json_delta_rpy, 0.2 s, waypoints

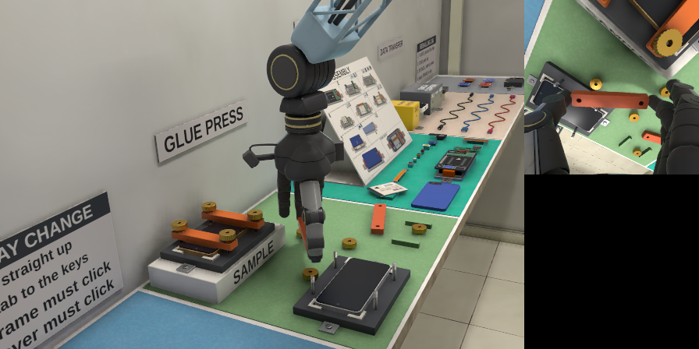R 667 115 923, 1 0 -100, 82 -58 0, 123, tips 0 -76 176, 30 95 176, 0 70 178, -30 100 174. Base. Camera 33 704 1334, 74 -58 -34, -64 -77 -7

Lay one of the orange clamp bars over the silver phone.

{"arm": {"position": {"x": -41.3, "y": -12.9, "z": 2.9}, "rotation": {"roll": 0.1, "pitch": 0.6, "yaw": 23.8}, "grip": 0.71, "thumb": {"thumb_x": 0.0, "thumb_y": 8.9, "thumb_z": 1.4}, "index": {"index_x": 0.0, "index_y": -0.2, "index_z": 0.1}, "middle": {"middle_x": 0.0, "middle_y": -14.8, "middle_z": 1.2}, "ring": {"ring_x": 0.0, "ring_y": -2.0, "ring_z": 1.1}}, "base": {"forward": -0.1, "left": 0.0, "turn_left": 0.0}}
